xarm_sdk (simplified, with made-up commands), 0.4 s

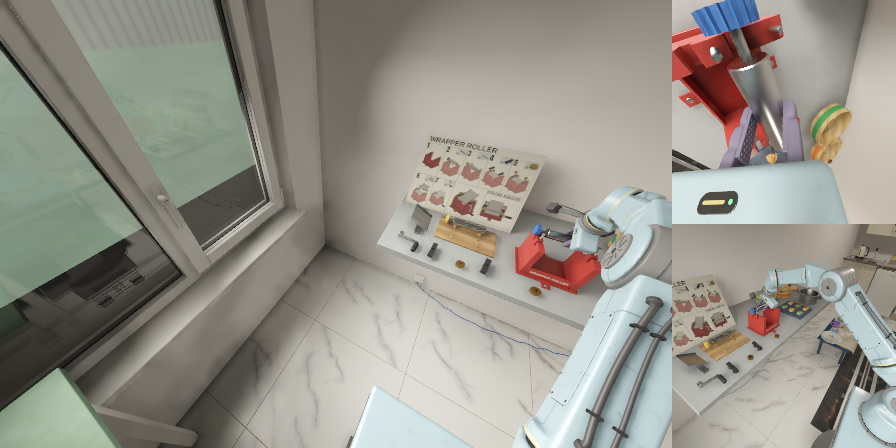R 786 -155 145, 50 0 -87, 87 0 50, 30. Base. Camera 12 226 628, 64 37 -67, 50 -87 0
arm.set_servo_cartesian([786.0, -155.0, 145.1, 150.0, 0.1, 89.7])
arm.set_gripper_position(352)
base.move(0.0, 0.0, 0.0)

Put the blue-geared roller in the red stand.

arm.set_servo_cartesian([785.7, -155.5, 135.0, 150.0, 0.1, 89.7])
arm.set_gripper_position(0)
base.move(0.0, -0.1, 0.0)
